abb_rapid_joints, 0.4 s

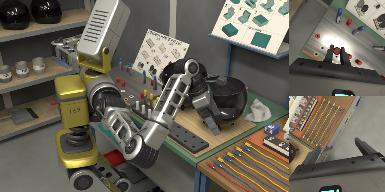R joints 161 90 -114 113 -96 115 -134, 338 -475 366, 43 -25 -87, -50 -86 0, 110. L joints 86 114 -87 84 88 -64 9, 261 718 150, 35 27 -90, 62 -79 1, 21. Torso joints 358. Base. Camera -184 -1278 954, 29 84 -47, 94 -33 -2
T_ROB_R: MoveAbsJ [161.3,90.0,-114.0,113.5,-95.7,114.6,-133.6], vmax, fine, tool0;
T_ROB_R: g_MoveTo 110.0;
T_ROB_L: MoveAbsJ [85.9,113.9,-86.9,84.0,88.0,-63.7,9.2], vmax, fine, tool0;
T_ROB_L: g_MoveTo 20.9;
Set_torso [358.0];
Set_base [0.0,0.0,0.0];

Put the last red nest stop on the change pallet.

T_ROB_R: MoveAbsJ [161.3,90.1,-114.0,113.6,-95.8,114.6,-133.6], vmax, fine, tool0;
T_ROB_L: MoveAbsJ [88.1,106.5,-100.0,60.9,97.0,-50.2,-1.4], vmax, fine, tool0;
T_ROB_L: g_MoveTo 0.4;
